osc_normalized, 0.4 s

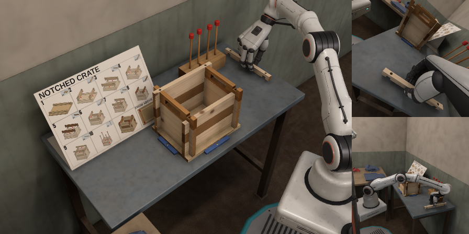R 530 -442 832, -1 0 -100, 36 93 0, 10, tips 22 50 176, 34 81 178, 9 81 178, -14 57 87, -30 57 78. Base. Camera 133 920 1925, 35 -60 -72, -87 -50 0

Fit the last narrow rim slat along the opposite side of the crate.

[-0.006, 0.173, 0.501, -0.002, -0.011, -0.343, 1.00, 0.000, 0.000, 0.000, 0.000, 0.000, 0.000, 0.000, 0.000, 0.000, -0.005, 0.005, -0.026, -0.008, 0.012, -0.027, 0.000, 0.000, 0.000]
